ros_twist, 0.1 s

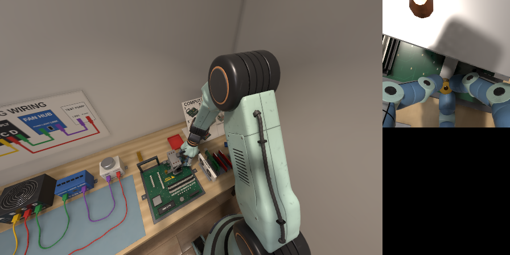R 392 29 52, 0 34 -94, 98 -17 -7, 7, tips 0 -13 146, 10 6 146, -9 6 145. Base. Camera 44 171 696, 63 -33 -70, -47 -88 0

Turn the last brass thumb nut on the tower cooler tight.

twist: {linear: {x: 0.000, y: 0.000, z: 0.000}, angular: {x: 0.00, y: 0.17, z: -0.51}}
gripper: {position: 0.025}
thumb: {thumb_x: 0.000, thumb_y: 0.000, thumb_z: 0.000}
index: {index_x: 0.000, index_y: 0.000, index_z: 0.000}
middle: {middle_x: 0.000, middle_y: 0.000, middle_z: 0.000}
cmd_vel: {linear: {x: 0.000, y: 0.000}, angular: {z: 0.00}}
